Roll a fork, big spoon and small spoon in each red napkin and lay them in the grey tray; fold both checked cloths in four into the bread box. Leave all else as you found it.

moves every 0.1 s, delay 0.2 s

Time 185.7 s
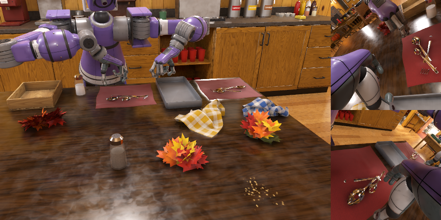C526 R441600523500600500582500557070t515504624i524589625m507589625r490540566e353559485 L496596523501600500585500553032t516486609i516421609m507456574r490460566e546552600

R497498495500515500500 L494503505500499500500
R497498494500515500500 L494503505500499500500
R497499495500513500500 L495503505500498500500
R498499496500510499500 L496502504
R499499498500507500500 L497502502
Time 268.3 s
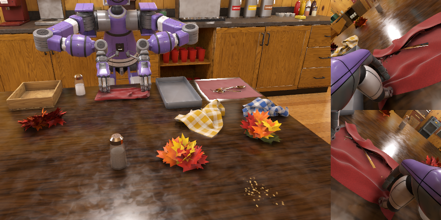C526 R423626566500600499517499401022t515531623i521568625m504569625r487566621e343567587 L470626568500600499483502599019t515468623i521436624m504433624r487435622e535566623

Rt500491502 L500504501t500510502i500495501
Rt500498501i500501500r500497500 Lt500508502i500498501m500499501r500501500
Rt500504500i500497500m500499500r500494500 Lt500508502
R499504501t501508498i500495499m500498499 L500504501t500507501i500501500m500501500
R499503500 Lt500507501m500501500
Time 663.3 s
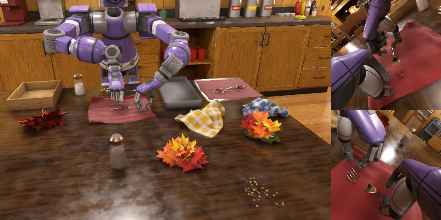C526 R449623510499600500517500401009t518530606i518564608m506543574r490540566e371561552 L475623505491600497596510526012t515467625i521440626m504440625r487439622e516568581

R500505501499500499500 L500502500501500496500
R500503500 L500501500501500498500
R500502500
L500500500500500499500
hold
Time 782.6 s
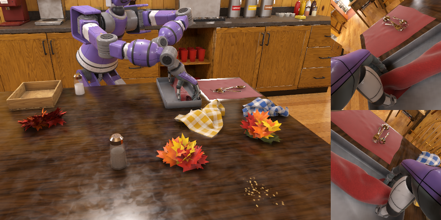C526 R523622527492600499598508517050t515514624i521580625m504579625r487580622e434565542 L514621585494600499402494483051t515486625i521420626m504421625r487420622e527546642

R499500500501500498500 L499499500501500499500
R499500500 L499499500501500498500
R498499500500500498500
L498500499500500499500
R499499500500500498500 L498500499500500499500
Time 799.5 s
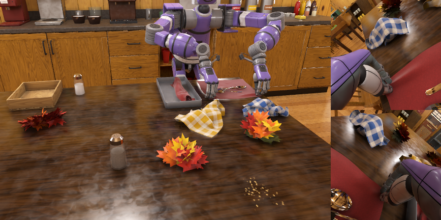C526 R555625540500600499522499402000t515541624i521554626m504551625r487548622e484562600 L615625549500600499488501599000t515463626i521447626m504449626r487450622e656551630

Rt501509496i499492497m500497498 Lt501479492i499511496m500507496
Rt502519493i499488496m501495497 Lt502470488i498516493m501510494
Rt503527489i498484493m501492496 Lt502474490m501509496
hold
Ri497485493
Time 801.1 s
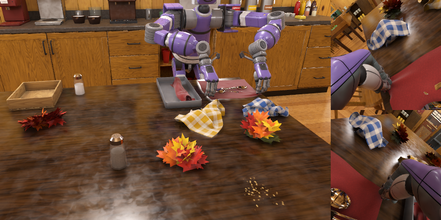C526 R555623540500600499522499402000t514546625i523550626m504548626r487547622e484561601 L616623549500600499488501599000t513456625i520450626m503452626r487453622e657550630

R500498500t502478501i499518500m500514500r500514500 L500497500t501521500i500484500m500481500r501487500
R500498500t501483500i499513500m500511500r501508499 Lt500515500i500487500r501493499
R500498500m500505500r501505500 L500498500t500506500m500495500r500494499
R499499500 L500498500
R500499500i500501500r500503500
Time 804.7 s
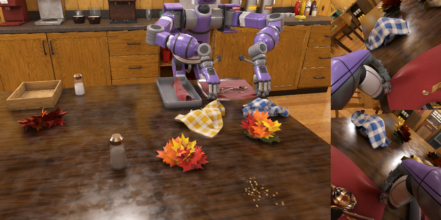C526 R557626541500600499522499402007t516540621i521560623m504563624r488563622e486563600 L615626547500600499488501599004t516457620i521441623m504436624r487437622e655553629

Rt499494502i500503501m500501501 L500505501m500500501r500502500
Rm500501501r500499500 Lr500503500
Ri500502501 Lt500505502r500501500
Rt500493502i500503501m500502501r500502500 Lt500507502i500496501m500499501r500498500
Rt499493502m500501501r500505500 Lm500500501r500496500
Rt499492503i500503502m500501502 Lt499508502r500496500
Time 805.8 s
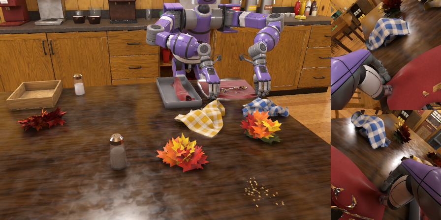C526 R557626541500600499522499402012t515536623i521562625m504562625r488561622e486563600 L615626547500600499488501599010t515463623i521439625m504437625r487440622e655552629

Ri499493497m500497499r500499500 Lt501489496m500504499r500501500
Rt502512495i499492497m500497499r500499500 Li499508498
Rt502512495 L500505501r500501500
Rr500499500 Lt501491496i499509497m500503499r500502500
R499504500t502512495i500491497r500499500 Lt501490496i500509497
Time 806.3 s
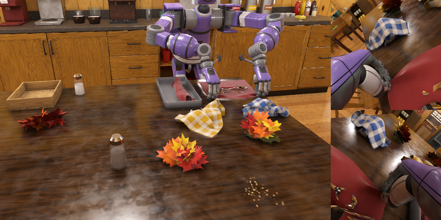C526 R557626541500600499522499402000t515543621i521558624m504557623r488556622e486563600 L615626547500600498488501599000t516455621i521442624m504442624r487443622e655553629

Rm500498499 Lt501489496m500503499r500502500
Rr500499500
Rm500498500 Li499510497
R500505500 Lt501489495m501503499r500501500
Rt502512495
Rt502513495
Rm500498499 Lt501488495m500504499
Ri499490497r500499500
Li500511496
Rm501497499 Lr500501500
hold
R499505500t502514494
R499504500 L500505501
R499503501 L500504502
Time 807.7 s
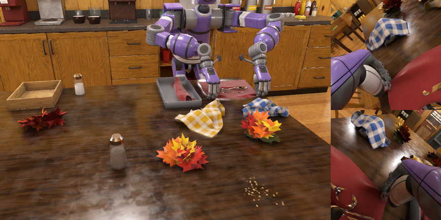C526 R557626541501600499522499402000t515543622i521557624m504556624r488554622e486563600 L615626547500600498488502599000t516455622i521443625m504443624r487446622e655553629

R499501501 L500502502
R499500501i499489496r500499500 L500501503
R499498501 L500499503
R499496502501499501500 L500497502501500499500
R499495502 L500495502
R499494501 L500494502501499500500t501487495m500503499
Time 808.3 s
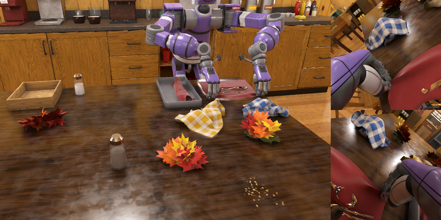C526 R557625541500600499522499402000t515544622i520558625m505555624r488553622e485563600 L615626548500600499488501599000t516455622i521443625m504444624r487447622e656552630

R499495501 L501495502
R499495502 L500495502
R499495502 L500495503i499512496m500502499r500501500
R499494503 L500495503
R500495503 L500495503
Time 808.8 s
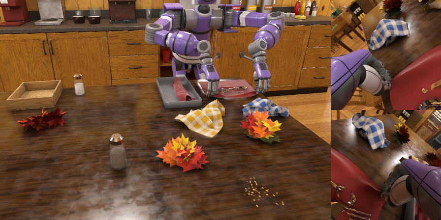C526 R556622542499600500523500403000t515544622i520558625m505555624r488553622e484562600 L615623549500600500488500599000t516454622i522442625m504445624r487447622e656551630

R499495503 L499494503t501487494i498513495m500503499
R499494503 L499494503
R499494503 L500495503r500501500
R500496502 L500496503
R500497502 L500497503
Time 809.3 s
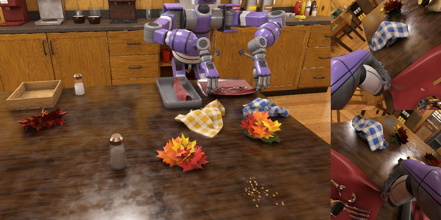C526 R556619544500600500523500403000t515544622i520558625m505555624r488553622e483560601 L615620551500600500488500599000t514454622i521443625m504446624r487448622e658549631

L500498502
R500499501
hold
hold
R500500500
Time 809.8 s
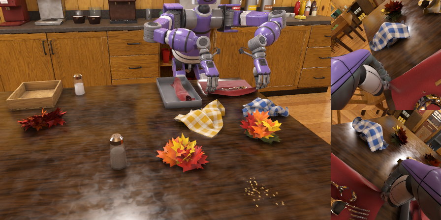C526 R556618544499600500523500403000t515544622i520558625m505555624r488553622e482560601 L615618552500600500488500599000t513453621i520443625m504447623r487448622e659548632

hold
hold
hold
hold
hold
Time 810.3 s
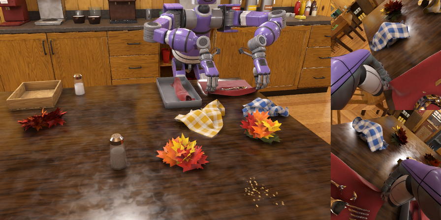C526 R556618544499600500523500403000t515544622i520558625m505556624r488553622e482560601 L615618552501600500488500599000t512453621i520445624m504446624r487448622e658548632

hold
L500500500
hold
hold
hold
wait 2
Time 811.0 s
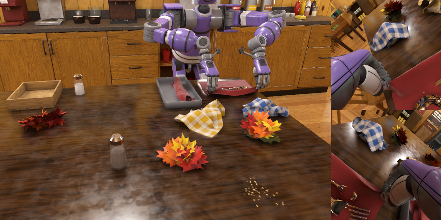C526 R556618544499600500523500403000t515544622i520558625m505556624r488553622e482560601 L615618552501600500488500599000t512453621i520446624m504446624r487448622e658548632

hold
Li500509497
hold
hold
hold
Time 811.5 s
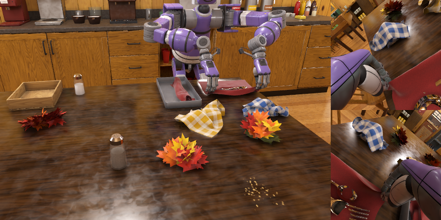C526 R556618544499600500523500403000t515544622i520558625m505556624r488553622e482560601 L615618552501600500488500599000t511453621i521447624m504446624r487448622e658548632

Lt505487495
hold
Lm501504499
Li498510496r500501500
hold
Lt505487494
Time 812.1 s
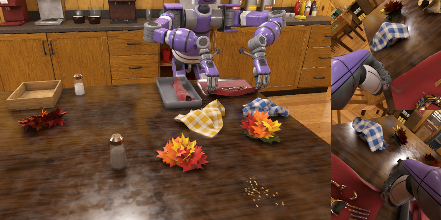C526 R556618544499600500523500403000t515544622i520558625m505556624r488553622e482560601 L615618552500600500488500599000t512452621i522446625m504446624r487448622e658548632

hold
Lm500505497
hold
hold
Lm500505498
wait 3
L500499501
R500499501499500500500 L500499501499500500500
R499498502498500499500 L499498502498501500500
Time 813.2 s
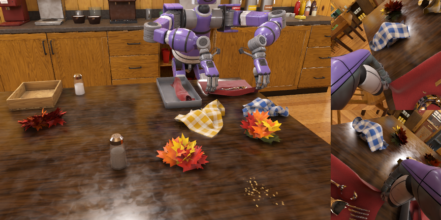C526 R556618544499600500523500403000t515544622i520558625m505556624r488553622e482560601 L615618552500600500488500599000t511452621i520447625m504445625r487449622e658548632

R499497503498500499500 L499497504497501500500
R499496503497500499500 L499496505497500500500
R499495504496501499500 L499495505496500499500
R499496504496501499500 L499495506496500499500
R499496505497500499500 L499495506496500500500e505497505
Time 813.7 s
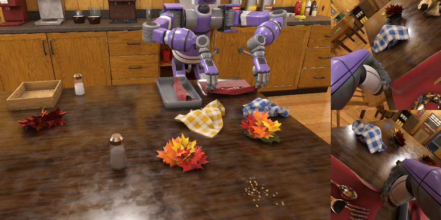C526 R556617545501600497523497403000t515544622i520558625m505556624r488553622e480560602 L615617553500600497488503599000t511452621i520447625m504445625r487449622e660548634

R499497505497500499500e494497502 L499496506497500500500e504497505
R499497504496500499500 L499497506496500500500e504498505
R499497505496500499500 L499498506496500500500e505500506
R498499506496500499500 L499500507496500499500
R498500506496500499500 L499500508496500499500
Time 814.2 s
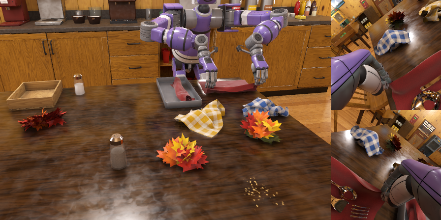C526 R555614548503599489522488403000t515544622i520558625m505556624r488553622e478559603 L614614556501599488488512599000t511452621i520447625m504445625r487449622e663547636

R499499506496500499500 L499499508496500499500
R499499506496500499500 L499499507496500499500
R499499506495500499500 L499499507495500500500
R498500506495500499500 L499499507495500500500
R498500506496500499500 L499499508496500499500
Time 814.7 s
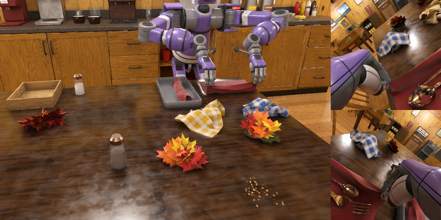C526 R554614551505598481522481404000t515544622i520558625m505556624r488553622e475560605 L614614560503598481489519597000t511452621i520447625m504445625r487449622e665549639

R499499505497500499500 L499499507496500499500
R499499504497500499500 L499499505496500500500
R499500503497500500500 L500500503
L500500503499500500500
R500500501
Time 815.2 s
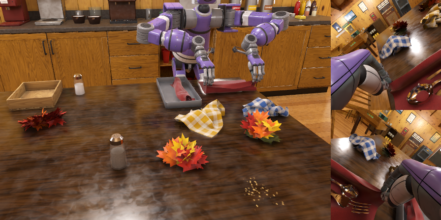C526 R554614553506596474521473406000t515544622i520558625m505556624r488553622e472562606 L613613563503596473489527596000t511452621i520447625m504445625r487449622e668551642

hold
hold
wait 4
R500501501499500499500 L499500501499500500500
R500501502
R499501503498500500500 L500501503498500500500
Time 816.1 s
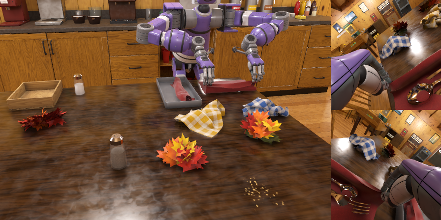C526 R554614553506596473521473406000t515544622i520558625m505556624r488553622e472562606 L613613563503596473489527596000t511452621i520447625m504445625r487449622e668551643

R499500504497500500500 L500501505497500500500
R499500506497500499500 L499502506496500499500
R498500506496500499500 L499502507496500499500
R498501506496500499500 L499503507496500500500
R498502506496500499500 L500502507496500500500
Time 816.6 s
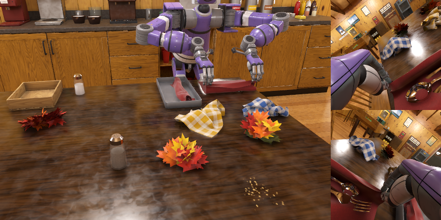C526 R553614555507595470521469407000t515544622i520558625m505556624r488553622e471564607 L613614565504595469489532594000t511452621i520447625m504445625r487449622e669553644

R498501506496500499500 L499502507496500499500
R498501506496500499500 L499502507496500499500e502501502
R499502506497500499500 L499502507497500500500e500502501
R499502506497500499500 L499502505497500500500
R498502505497500500500 L499503505497500499500t505489495
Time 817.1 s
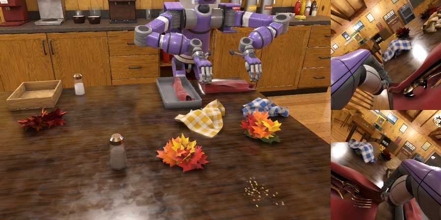C526 R552614558509592462520461410000t515544622i520558625m505555624r488553622e469566609 L613615569505592462489539592000t512451621i520449624m504445625r487449622e670556646

R498503504498500500500 L499503505498500499500
hold
R500501501
hold
R500500500 L500500500t505494498i500506498m501504498
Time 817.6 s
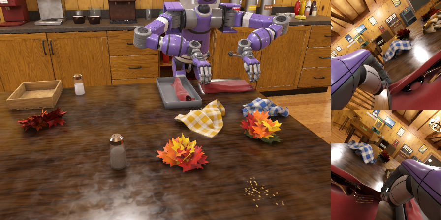C526 R552615560510591459520458412000t515544622i520558625m505555624r488553622e468568610 L612616571505590458490543590000t512451621i520448624m504445625r487449622e671558647

Lt504503501i501500500m500501499
Lt503506502i501498501m500500499
Lm499500500
Lt502505501m500501500
Lt502503501
Lt501506502i500500501m501500501
Lt501502502i500503501m500504501
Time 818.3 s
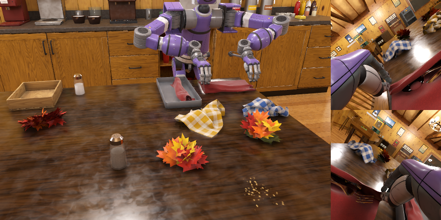C526 R552615560510591459520458412000t515544622i520558625m505555624r488553622e468568610 L612616571505591458490543590000t513456622i521446625m503445625r487449622e671558647

Lt500500501m500504500
Lt500497500
Lt501494498i500506498m500503499
Lt502486495i499510496m501504498
Lt503480491i498514494m501506497
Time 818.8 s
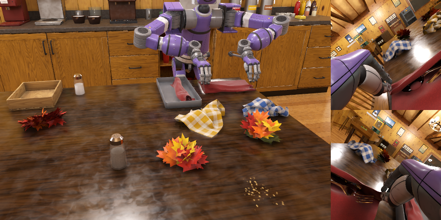C526 R552615560510591459520458412000t515544622i520558625m505555624r488553622e468568610 L612616571505591458490543590000t514459624i522448626m504449625r487449622e671558647

Lt502489496i498508497m500503498
Lt501496498i499504498m500501499r500499500
L500500499501500500500t501502499i500498500m500496500r500495500
L500500499503500500500t501513501i501488501m500487501r500487501
L501499497505500501500t500519501i501483501m500484501r500482501
L501499496508500501500t500518501i500487500m500488500r500487500
L502498495510500501500i500490499m500491500r500492499
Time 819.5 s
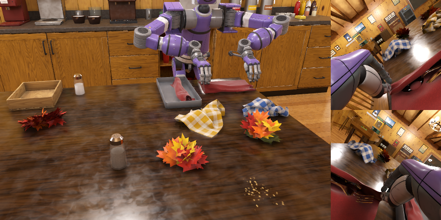C526 R552615560510591459520458412000t515544622i520558625m505555624r488553622e468568610 L612616571505592460490540591006t514463623i522443626m504442625r487441622e671557646

L501498494511500501500t501504500
L501498494511500502500i500497500
L501498494512500502500t501499501i499500500
L502498494512500502500i499500500
L502498494511500501500e492486491
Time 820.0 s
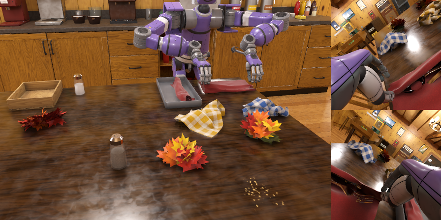C526 R552615560509591459520458412000t515544622i520558625m505555624r488553622e468568610 L613615568502598478489522597032t515477624i522430626m504430625r487430621e669552644

L501498495510500501500
L501499496509500501500
L500500497506500501500
L500499498504500501500
hold
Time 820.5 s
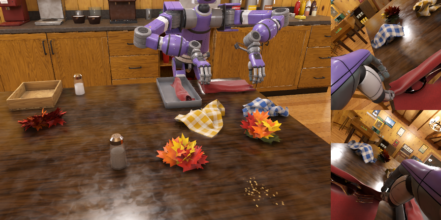C526 R552615560509591459520458412000t515544622i520558625m505555624r488553622e468568610 L613615566500600497489503599031t515476625i521430625m504430625r487430621e666546640

hold
hold
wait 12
L500503500
L500506501
L499509503
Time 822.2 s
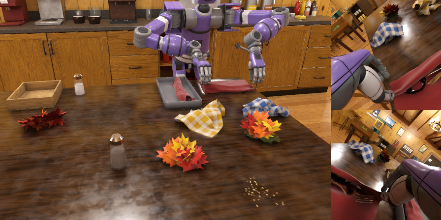C526 R552615560510591459520458412000t515544622i520558625m505555624r488553622e468568610 L613615566500600499488501599031t515476625i521430625m504430625r487430621e666546640

L499511504
L499512504
L499510502
L499509501
L500507500
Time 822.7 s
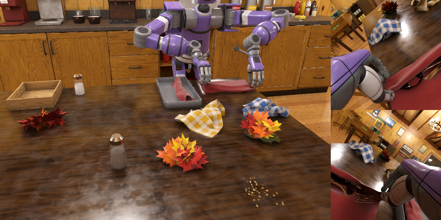C526 R552615560510591459520458412000t515544622i520558625m505555624r488553622e468568610 L613620568500600499488501599031t515476625i521430625m504430625r487430621e666548640

L500505500
L500504500
hold
L500501500
hold
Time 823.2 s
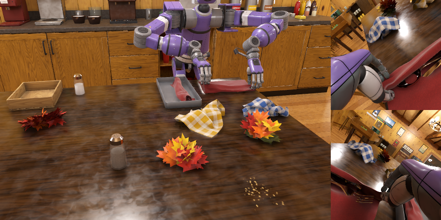C526 R552615560510591459520458412000t515544622i520558625m505555624r488553622e468568610 L613623568500600499488501599031t515476625i521430625m504430625r487430621e665550639

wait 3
Lt500499500i500501500m500501500
Lt500496500i500502500r500506500
Lt500492498i500504499m500502499
Lt500499500i500501500m500501500r500504500
Lt500495499i500503500m500502500r500503500
Lt500502501i500501501r500499500
Lt500497500i500502500r500502500
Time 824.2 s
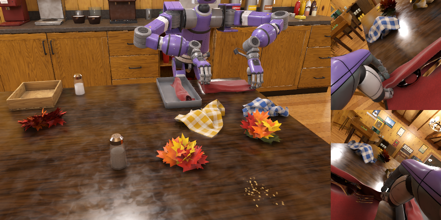C526 R552615560510591459520458412000t515544622i520558625m505555624r488553622e468568610 L613623568500600499488501599024t515471624i521433625m504432625r487435621e665551639

Lt501492498i500505498m500503499r500503500
Lt500501500i500502500m500501500r500502500
Lt500496499i500504500m500502500r500503500
Lt500492498i500506499m500502500
Lt501485495i500509497m500504498
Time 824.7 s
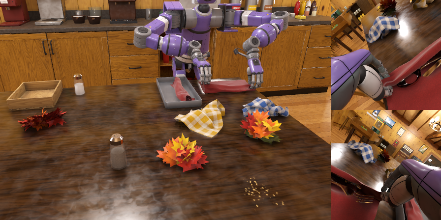C526 R552615560510591459520458412000t515544622i520558625m505555624r488553622e468568610 L613623568500600499488501599017t516467623i521437625m504434625r487438622e665551639

Lt501489497i500506498m500504499r500502500
Lt501493498i500504499m500503499r500502500
Lm500502500
Lt501494498i500505499m500502500r500502500
Lt501493498i499506499m500502500
Lm500502500r500502500
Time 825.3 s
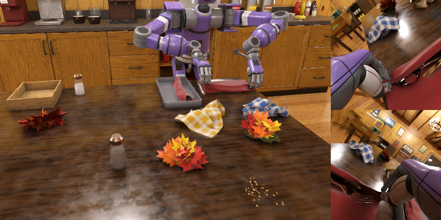C526 R552615560510591459520458412000t515544622i520558625m505555624r488553622e468568610 L613623568500600499488501599001t516457621i521443624m504440624r487442622e665551639

Lt501492497i499507498m500502500r500502500
Lt501491497m500503500r500502500
Li500508498r500502500
Li500508497
Lt501490496i500509497m500502499r500502500
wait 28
L500500501
L500499501499500500500
R500500501 L500497502497500499500
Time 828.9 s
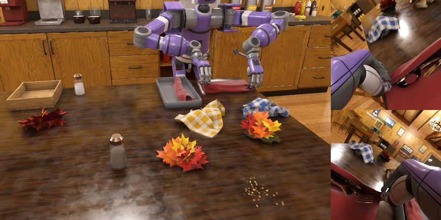C526 R552615560510591459520458412000t515544622i520558625m505555624r488553622e468568610 L613623568500600499488501599000t516457622i521443625m504443624r487447622e665551639

L500496503496500499500
R499500502499500500500 L499495504496499500500
L499495504495500500500e502497503
R500501502 L499494504495500499500e504496504
L500494504495500499500
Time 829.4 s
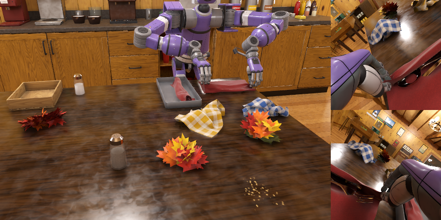C526 R552615561510590458520457412000t515544622i520558625m505555624r488553622e468568610 L613621569500600494488506599000t516457622i521443625m504443624r487447622e667551641

R500500502 L500495504495500499500
R499499502499500500500 L500496504495500499500
R499501503 L499497506495500499500
R499502503 L499497506494500500500
R499502504499500500500 L500499506494500500500
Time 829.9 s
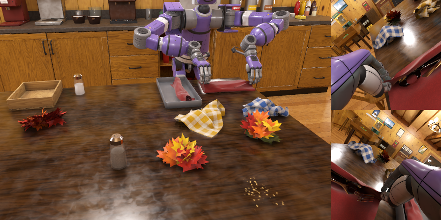C526 R552615562510590458520457412000t515544622i520558625m505555624r488553622e467569611 L613619571502599485488515598000t516457622i521443625m504443624r487447622e669551643

R499502505 L499500507493500499500
R499502505499500499500 L499501508493500499500
R499502505 L499501507493500499500
R499502505 L500502507493500499500
R499503504 L499503507493500499500
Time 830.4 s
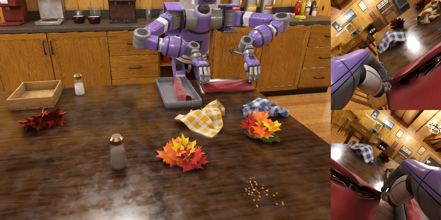C526 R551616564510589456520455413000t515544622i520558625m505555624r488553622e467570611 L612618574503596473489527596000t516457622i521443625m504443624r487447622e671554646

R498503504499500500500 L499504507494500499500
R498504504 L498504506494500499500
R499504504 L499505505494500499500
R499504504499500500500 L499506505495500500500
R499504504 L500504505495500500500e500505502
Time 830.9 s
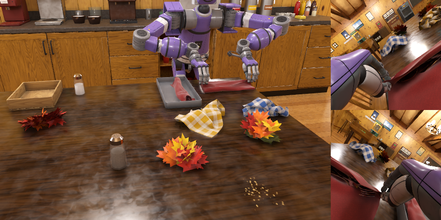C526 R550618566510589455520454413000t515544622i520558625m505556624r488553622e466572612 L612619577505592462489539592000t516457622i521443625m504443624r487447622e672559648

R499504503 L499504505496500499500
L499503503497500499500
R500502501 L500502501498500500500
hold
hold
